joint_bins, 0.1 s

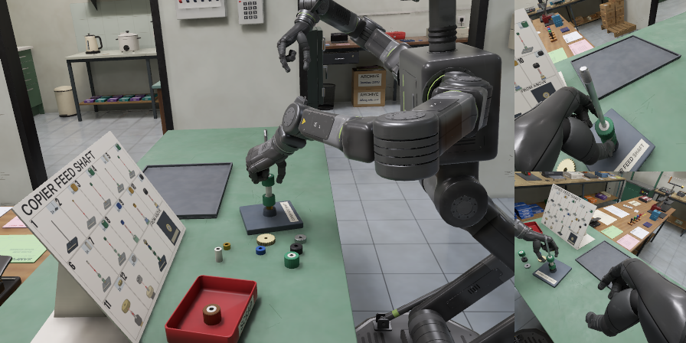R joints 137 71 -99 117 119 -67 35, 376 -194 337, -17 39 -91, 92 40 0, 26, tips 15 18 124, 15 75 125, 6 44 74, -10 40 66, -21 39 59. L joints 97 62 -98 124 64 -47 75, 452 133 116, -5 -42 -91, -99 13 0, 26, tips 15 -18 124, 15 -75 125, 7 -43 74, -10 -39 64, -21 -39 59. Torso joints 251. Base. Camera 364 1199 540, 10 -93 -35, -99 -8 -6

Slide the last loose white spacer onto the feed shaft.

128 128 128 128 128 128 128 70 128 128 128 128 128 128 128 128 128 128 128 128 128 128 128 128 129 128 128 129 128 126 70 128 128 128 128 128 128 128 128 128 128 128 128 128 128 128 128 128 128 128
